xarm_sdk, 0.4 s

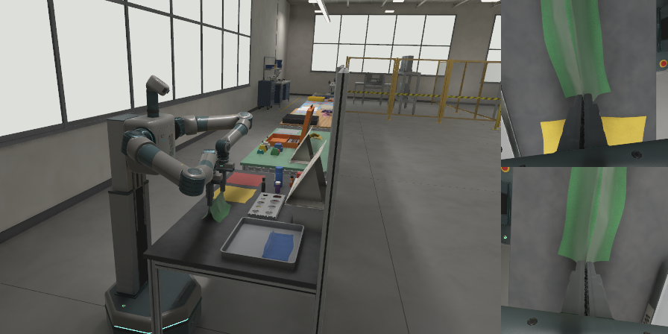R 408 -90 102, 1 1 -100, 100 -1 1, 2. L 409 128 103, 0 0 -100, -100 0 0, 2. Base. Camera 990 -1729 832, -21 93 -29, 97 23 3
right.set_servo_cartesian([408.1, -90.2, 102.3, 179.5, -0.3, 89.7])
right.set_gripper_position(14)
left.set_servo_cartesian([409.0, 127.9, 102.7, -179.8, -0.2, -90.2])
left.set_gripper_position(14)
base.move(0.0, 0.0, 0.0)

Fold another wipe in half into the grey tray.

right.set_servo_cartesian([415.7, -96.1, 163.9, 177.8, -0.2, 89.8])
right.set_gripper_position(6)
left.set_servo_cartesian([416.8, 122.3, 164.4, -178.1, 0.0, -90.2])
left.set_gripper_position(0)
base.move(-0.1, 0.0, 0.0)
